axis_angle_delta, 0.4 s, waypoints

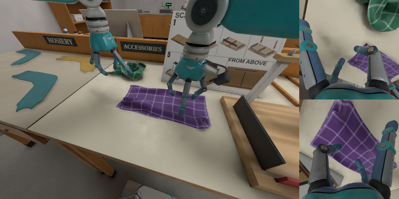R 437 -15 59, 0 -1 -100, 3 100 -1, 50, tips 0 -32 123, 93 0 111, 0 32 123, -91 0 113. L 468 272 96, 0 0 -100, 99 -17 0, 36, tips 0 25 123, 97 0 108, 0 -25 123, -93 0 111. Base. Head 16 43. Camera 156 23 278, 70 20 -68, 28 -96 0

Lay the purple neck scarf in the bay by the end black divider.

right position: 0.5 6.3 -1.6; rotation: -0.07 -0.20 0.98 3.5; gripper: 5.0; thumb: 0.0 0.0 0.0; index: 0.3 0.0 -0.3; middle: 0.0 0.0 0.0; ring: -0.3 0.0 -0.3
left position: 8.2 4.6 1.2; rotation: -0.02 0.02 -1.00 8.6; gripper: 3.6; thumb: 0.0 0.0 0.0; index: 0.1 0.0 -0.1; middle: 0.0 0.0 0.0; ring: -0.3 0.0 -0.3
base: 0.0 0.0 0.0
head: -0.2 -0.1
